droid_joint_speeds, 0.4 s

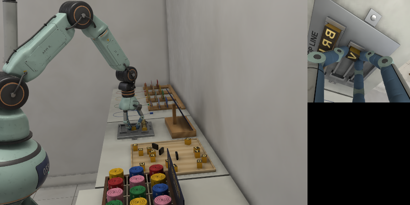R joints -36 38 102 -6 33 -139, 386 309 837, 0 3 -100, -100 0 0, 15, tips 0 -30 148, 6 5 147, -8 5 147. Torso joints 268. Base. Camera 403 -1138 1326, 6 96 -25, 99 -8 -6

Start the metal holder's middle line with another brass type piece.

[0.00, 0.00, 0.00, 0.00, 0.00, 0.00, 1.00, 0.000, -0.019, 0.000, 0.006, -0.009, -0.001, 0.010, -0.007, -0.004, 0.000, 0.000, 0.000, 0.000]
